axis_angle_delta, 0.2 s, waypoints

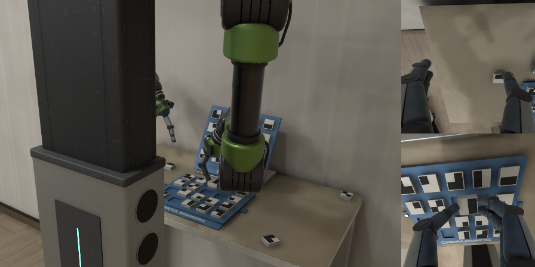R 440 40 59, 0 -1 -100, -1 -100 1, 32, tips 0 -24 145, 12 24 146, -12 24 146. L 613 400 98, -1 0 -100, -13 -99 0, 126, tips 0 75 145, 12 -74 147, -12 -74 147. Base. Camera -629 -540 632, 81 49 -32, 52 -85 3

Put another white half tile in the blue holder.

right position: -1.4 2.3 -1.4; rotation: 0.97 0.25 -0.01 0.5; gripper: 1.8; thumb: 0.0 0.8 -0.2; index: 0.0 -0.5 -0.1; middle: 0.0 -0.7 -0.2
left position: 0.0 0.0 0.1
base: 0.1 0.0 0.1
